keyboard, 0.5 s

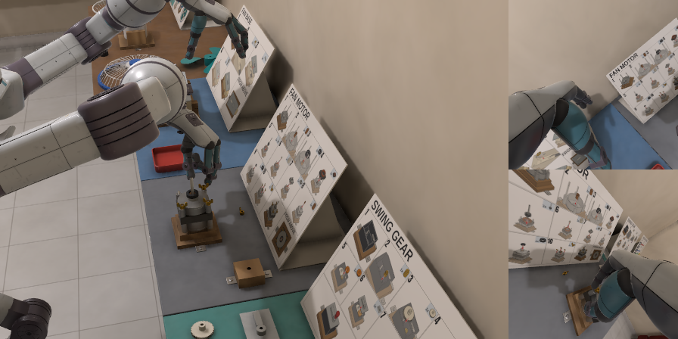R -154 881 1358, -8 98 -20, 80 -5 -59, 18, tips 21 30 153, 23 83 154, 9 54 93. L -118 684 1670, 0 100 0, -100 0 -5, 119, tips 22 14 152, 30 -130 154, 6 -130 154. Camera 1004, -1 54 84, 100 2 0

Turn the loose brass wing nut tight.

R> a10 f1 s22 z3 index -1 3 0
